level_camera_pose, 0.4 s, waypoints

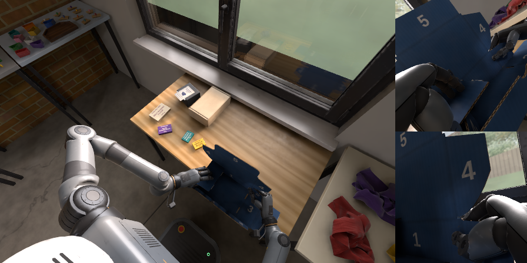R 189 902 203, -54 45 72, 47 -54 69, 0, tips 26 53 117, 25 65 127, 6 55 125, -13 47 120. L -41 866 242, 43 89 16, -82 46 -33, 84, tips 13 7 122, 28 -94 124, 6 -94 123, -16 -86 121. Base. Camera 1672, -6 85 52, 100 7 0
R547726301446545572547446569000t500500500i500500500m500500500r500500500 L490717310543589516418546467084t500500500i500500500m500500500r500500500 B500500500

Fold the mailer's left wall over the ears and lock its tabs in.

R546729301445546570547447571000t495514492i498473490m500491495r500499500 L489721311532594507408533479069t504487502i500505501m500504502r499500500 B500500499
